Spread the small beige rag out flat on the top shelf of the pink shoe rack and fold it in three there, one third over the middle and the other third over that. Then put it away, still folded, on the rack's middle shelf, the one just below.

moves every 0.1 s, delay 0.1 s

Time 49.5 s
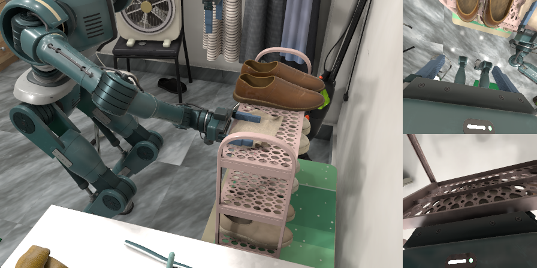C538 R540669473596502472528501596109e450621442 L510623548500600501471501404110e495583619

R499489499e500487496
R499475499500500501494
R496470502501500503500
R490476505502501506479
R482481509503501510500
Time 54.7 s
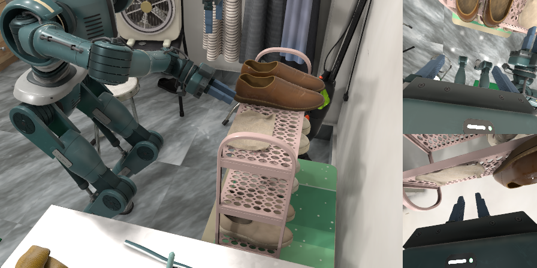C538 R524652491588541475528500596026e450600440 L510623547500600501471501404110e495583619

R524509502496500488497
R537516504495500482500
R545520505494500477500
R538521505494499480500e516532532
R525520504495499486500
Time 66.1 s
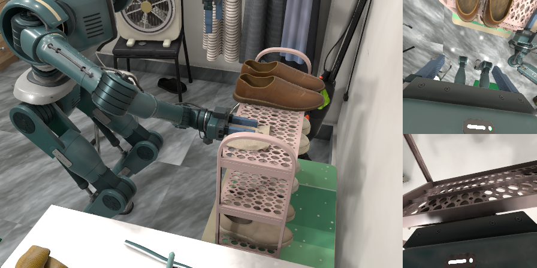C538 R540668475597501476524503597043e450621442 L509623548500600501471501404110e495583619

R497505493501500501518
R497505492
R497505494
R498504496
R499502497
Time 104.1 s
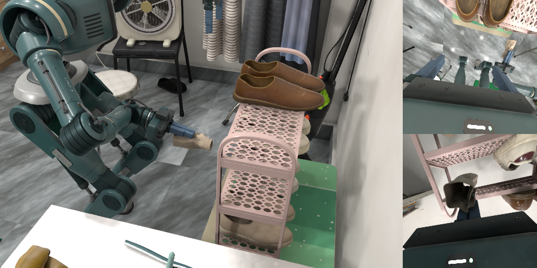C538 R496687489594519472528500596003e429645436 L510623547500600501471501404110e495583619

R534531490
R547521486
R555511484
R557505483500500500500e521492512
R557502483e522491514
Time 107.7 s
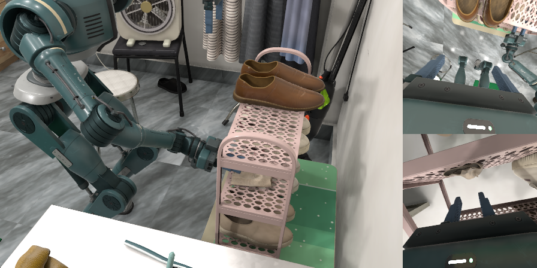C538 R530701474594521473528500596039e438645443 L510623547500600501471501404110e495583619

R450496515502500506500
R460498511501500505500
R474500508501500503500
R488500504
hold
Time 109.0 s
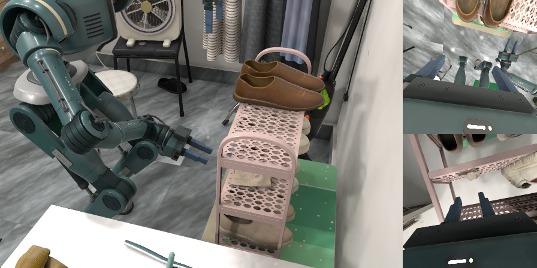C538 R507699480592530474528500596039e430644436 L510623547500600501471501404110e495583619

done
